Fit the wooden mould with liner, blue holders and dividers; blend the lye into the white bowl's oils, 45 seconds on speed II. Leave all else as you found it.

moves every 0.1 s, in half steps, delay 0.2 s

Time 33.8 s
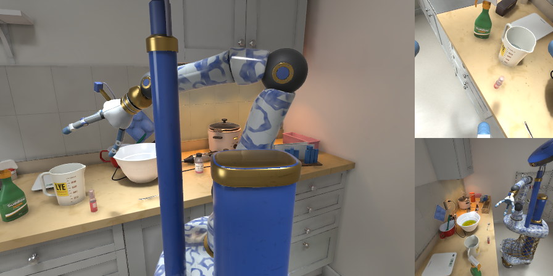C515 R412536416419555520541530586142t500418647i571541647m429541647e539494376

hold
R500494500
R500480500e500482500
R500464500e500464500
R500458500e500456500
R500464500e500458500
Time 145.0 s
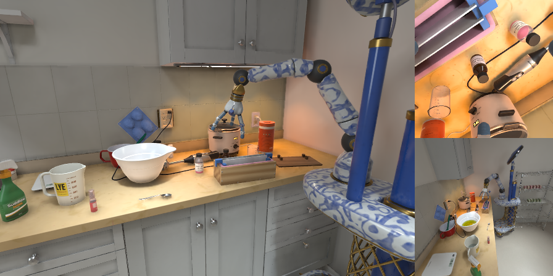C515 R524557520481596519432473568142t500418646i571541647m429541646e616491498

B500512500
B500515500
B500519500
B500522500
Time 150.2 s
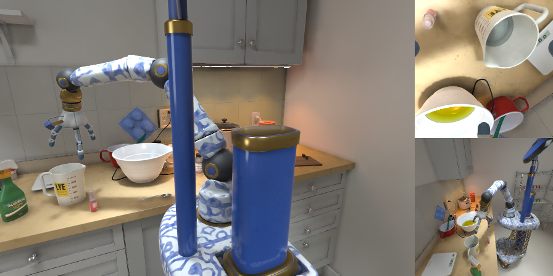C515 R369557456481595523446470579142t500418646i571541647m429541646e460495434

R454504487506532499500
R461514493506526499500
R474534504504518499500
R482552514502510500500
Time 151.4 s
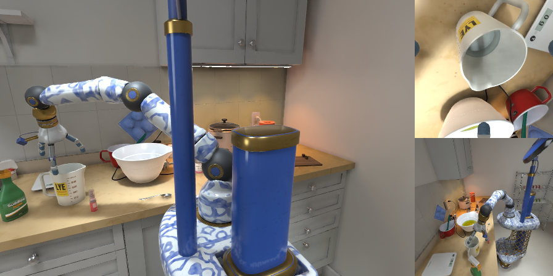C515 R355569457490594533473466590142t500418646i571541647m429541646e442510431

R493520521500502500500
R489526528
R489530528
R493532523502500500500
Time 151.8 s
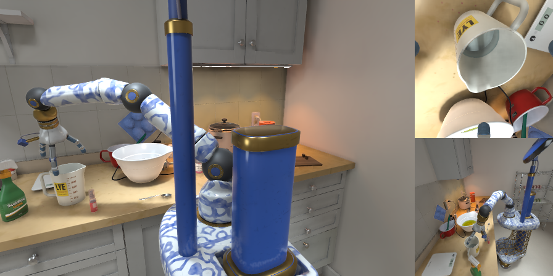C515 R354572460491594533474466590142t500418646i571541647m429541646e441513433

R496532518
R495530513
R497532512
R497534512
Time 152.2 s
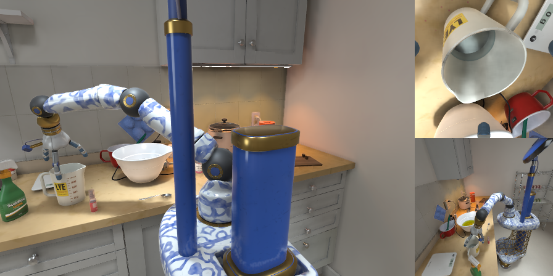C515 R353579464491594533474465590142t500418646i571541647m429541646e439516435

R497532512
R497532512
R497532512
R497530512
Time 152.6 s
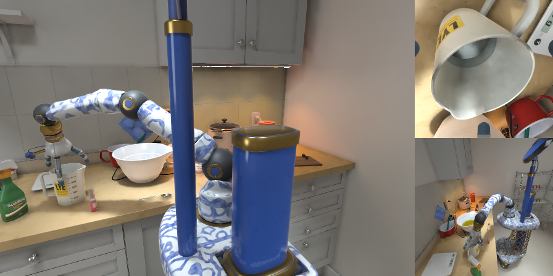C515 R352586467491594533474465590142t500418646i571541647m429541646e438519436

R498524510
R499514506
hold
hold
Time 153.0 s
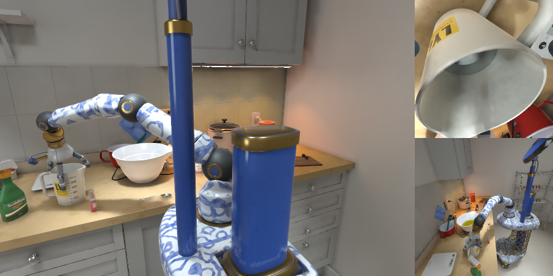C515 R351592469491594533474465590142t500418646i571541647m429541646e437521437

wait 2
Rt500503500i497499500m503498500
Rt500506500i495497500m505497500
hold
Rt500504500i496498500m504498500
Rt500503500i496498500m504498500
Rt500503500i496498500m504498500
Rt500503500i496498500m504498500
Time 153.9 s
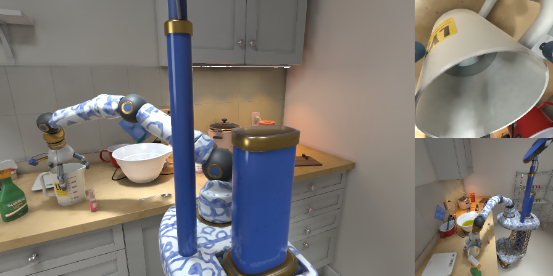C515 R351592469490594533474465590130t500426646i563536647m437536647e437521437

Rt500498500i497498500m504498500
Ri497498500m504498500
Ri497498500m504498500
Ri496498500m504497500
Ri496498500m504497500
Ri496498500m504497500
Ri496498500m504498500
Ri496498500m500501500
Ri496497500m499500500
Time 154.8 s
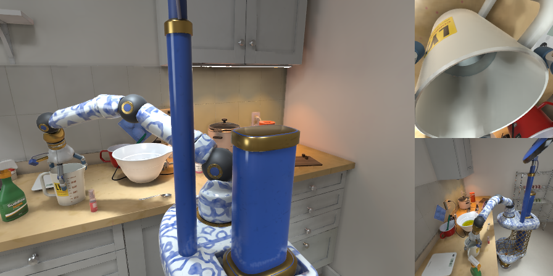C515 R351592469490594533474465590119t500424646i554532647m446531646e437521437

Ri500499500
Rt500511502i493496501m509495501
Rt500520502i482490500m520489500
Rt500528501i471483497m531482497
R500500500t500529501i469481496m533481496
Rt500528501m532481496
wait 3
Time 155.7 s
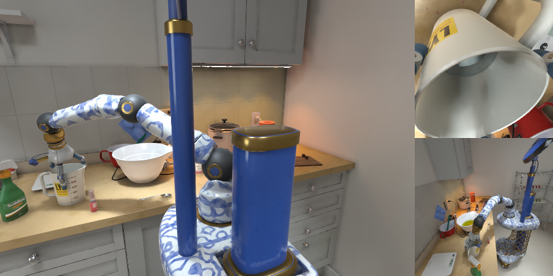C515 R351592469491594533474466590112t500428647i551531647m448531646e437521437

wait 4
R500488500
R500476500
R500466498500502500500
R502466498500502500500
R502474498
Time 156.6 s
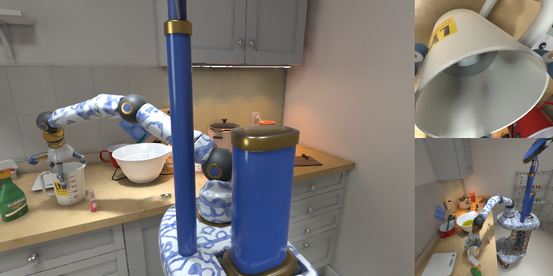C515 R351590469491594533474466590112t500428647i552530647m448531647e437520437

hold
hold
hold
R503478503
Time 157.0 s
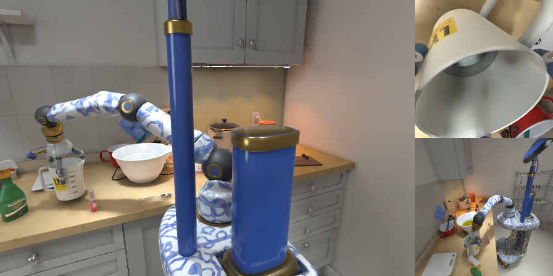C515 R351586469491594533475466590112t500428647i552530647m448531647e437520436

R507458506
R513442507
R516436510500498500500
R518432512
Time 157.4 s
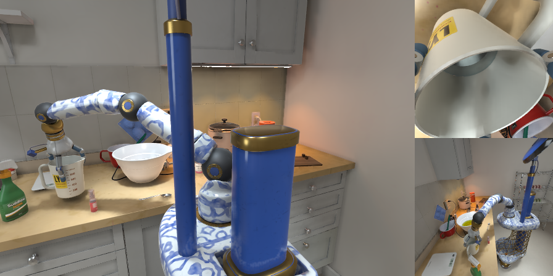C515 R352581470491594533475466591112t500428647i552530647m448531647e438518437

R521430515
R528426521i468482495
R535420526
R539420527
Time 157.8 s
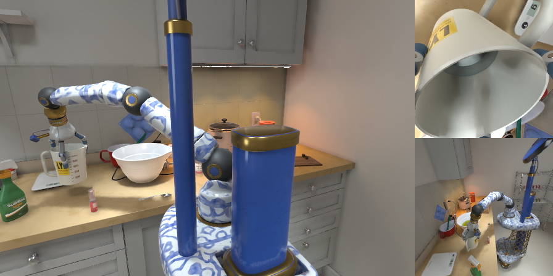C515 R356567473491594533474466590112t500428647i552530647m448531647e442513437

R538422529
R541430534500500502500
R542440538499500506500
R548456548495498511500e562456526
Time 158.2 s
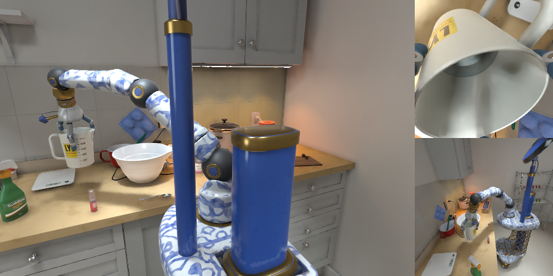C515 R364551479490594533474466590112t500428647i551530647m448530647e449506439

R555474556494496515500e579450530
R559490563494496519500
R560500567493496523500
R560502567493494523500
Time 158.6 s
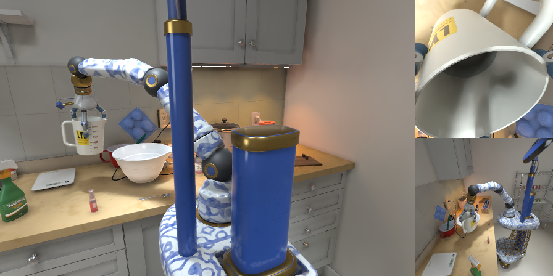C515 R374544490481593530475466591112t500428647i551530647m448530647e464496445

R560504569493494523500
R554504562492496527500
R547504554491498529500
R535504537492498527500
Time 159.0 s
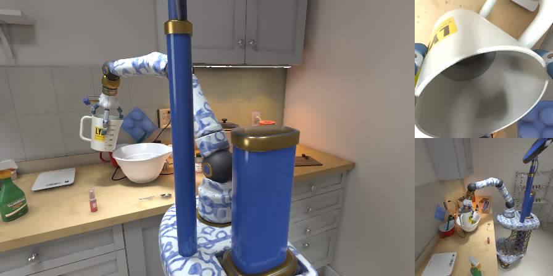C515 R386545505464590524478467592112t500428647i551530647m447530646e480490448

R521504523493498523500
R510504510492498525500
R505504505490498526500
R503506503489498528500
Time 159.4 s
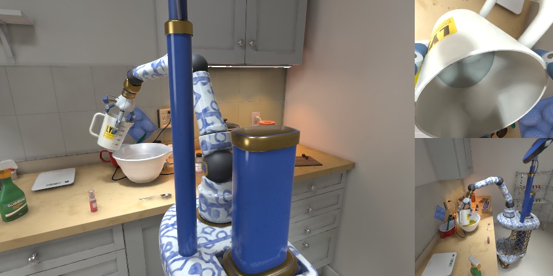C515 R392547512447583519483468593112t500428647i551530647m447530646e489488449

R500506500489500528500
R500506500490500526500
R500504498493500523500
R500502500494500515500t501528501i470483496m532483496
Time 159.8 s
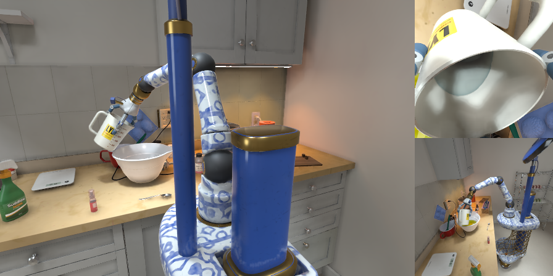C515 R392548512431571513489471595112t500428647i551530647m447530646e495488452

hold
hold
hold
R502496498
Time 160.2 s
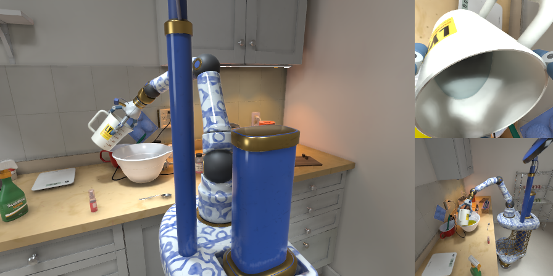C515 R391549512426566511491473596112t500428646i551530647m447530646e497488453

hold
R502494498
R503494497
hold
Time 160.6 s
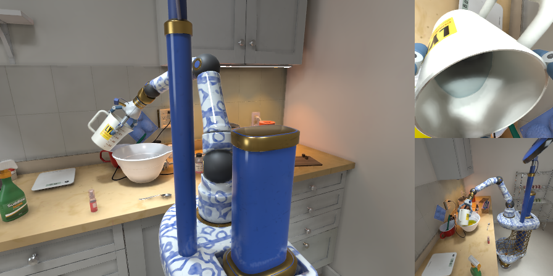C515 R391549512426566511491473596112t500428646i551530647m447530646e497488453

hold
R502496500
R502496500499500504500
hold
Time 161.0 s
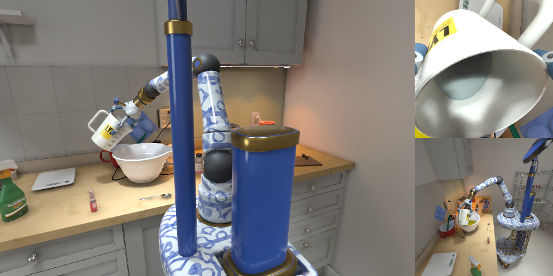C515 R392549512426566511491473596112t500428646i551530647m447530646e497488453

hold
hold
hold
R502500500496500509500
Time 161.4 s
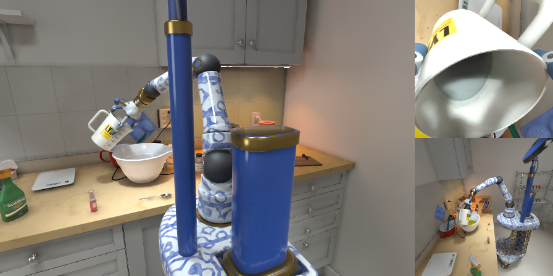C515 R392549512425565511491473596112t500428646i551530647m447531646e498488453

R502506500494500517500
R503508503493500521500
R504508501493500521500
R502504500494500517500
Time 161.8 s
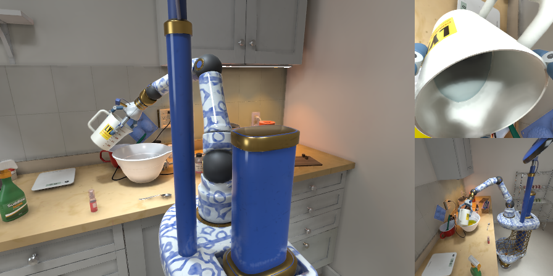C515 R392550512421560510493475597112t500428646i551530647m447531646e501490456

R502502500495500511500
R502500500496498509500e521512523
R504500499496498509500
R506500501498500510500
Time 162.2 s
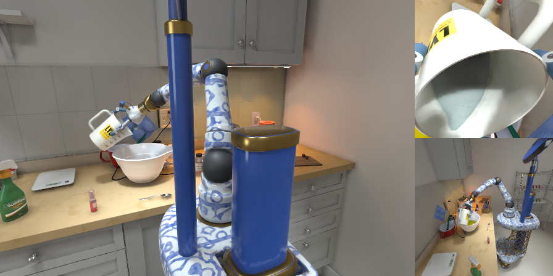C515 R392551512415552508495478597112t500428646i551530647m447531646e506492461

R504500501498500510500
R504500501496500509500
R504500501496500507500
R504500499498500508500
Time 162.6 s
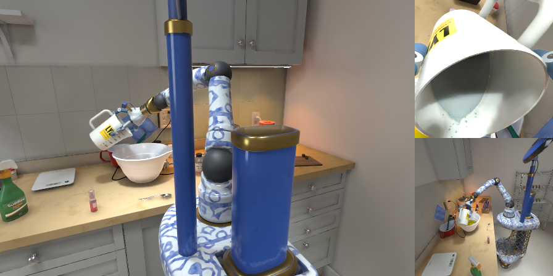C515 R392552513412547507496479598112t500428646i551530647m447531646e510495465

R504500499498500510500
R504500501496500509500
R504500501496500509500
R504502501496500509500
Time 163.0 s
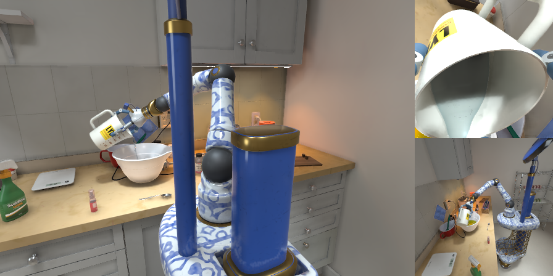C515 R393552513410543506497481598112t500428646i551530647m447531646e514497468

R506500501498500510500
R506500501498500508500
R504500501496498507500
R504500499496498509500
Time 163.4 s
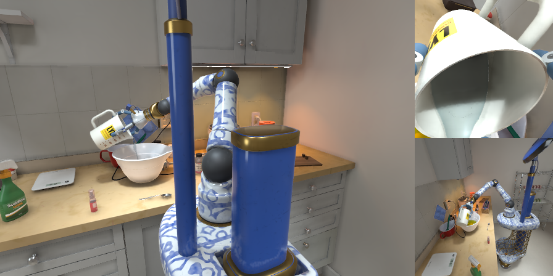C515 R393553513408538506499482598112t500428646i551530647m447531646e518501472

R504500501496500509500
R506500501498500508500
R504500501498500508500
R504500501496500509500
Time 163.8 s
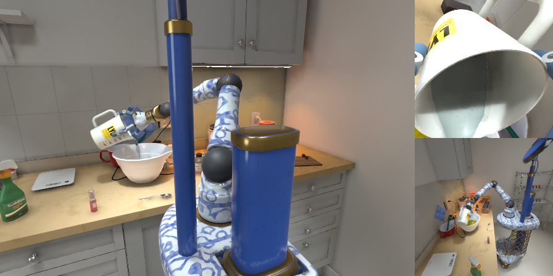C515 R394554513406534504499484599112t500428646i551530647m447531646e521506476

R506498501496500509500
R506496501498500508500
R504498499498500508500
R504498499496500509500
